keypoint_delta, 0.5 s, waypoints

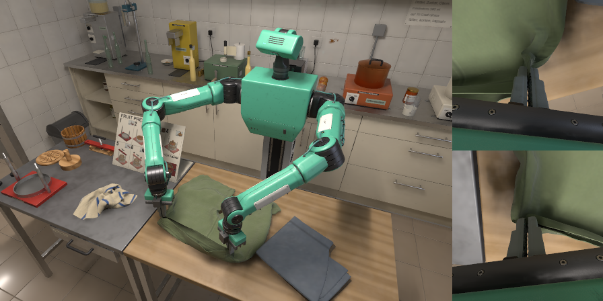R -277 912 816, 0 100 -4, 100 0 -8, 3. L 13 910 636, -4 100 -2, 58 1 -82, 3. Camera 985, 0 58 82, 100 0 0

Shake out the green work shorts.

R475552457493500501502500497 L474553458498499502501499493
